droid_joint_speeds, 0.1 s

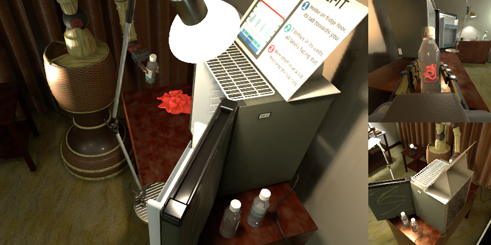R joints -9 -8 90 91 81 -86 -7, 405 -214 883, 32 -95 -5, -95 -32 1, 54. Torso joints 158. Base. Camera 277 -1573 1780, 17 70 -69, 98 -19 5

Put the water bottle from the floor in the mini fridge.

[0.38, 0.45, 0.12, -0.48, 0.16, -0.44, 0.08, 0.66, 0.000, 0.000, 0.000, 0.00]
